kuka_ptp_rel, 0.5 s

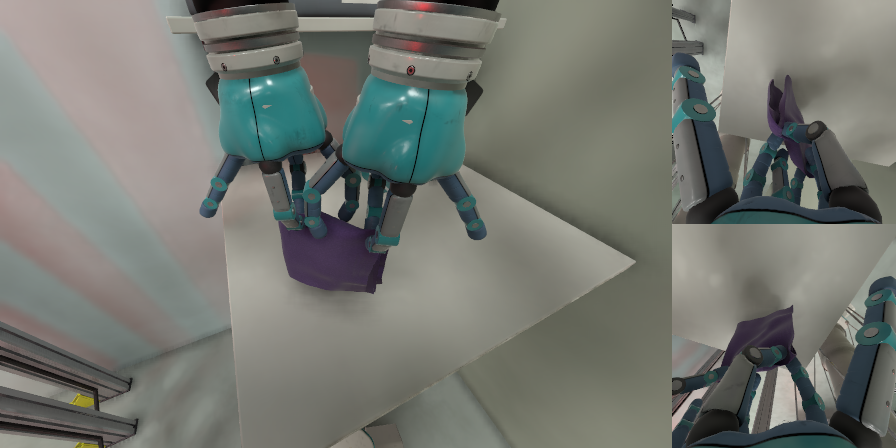R joints 96 36 -98 123 -96 61 114, 309 -60 146, 2 9 -100, -99 13 0, 1, tips 0 -5 122, 96 0 109, 0 10 123, -50 0 123. L joints 84 28 -83 109 -97 75 90, 345 10 146, -1 -10 -100, 99 -13 1, 1, tips 0 5 121, 96 0 109, 0 -9 122, -46 0 124. Torso joints 496. Base. Head -6 42. Camera 160 -9 296, 74 -8 -67, -10 -99 0

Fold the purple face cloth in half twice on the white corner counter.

R: PTP_REL {A1 4.59, A2 -2.42, A3 -5.46, A4 -2.84, A5 -13.13, A6 3.64, A7 -5.12}
R: GRIP(0.0)
L: PTP_REL {A1 -0.31, A2 1.59, A3 -2.46, A4 3.56, A5 -20.68, A6 -2.67, A7 17.16}
L: GRIP(0.0)
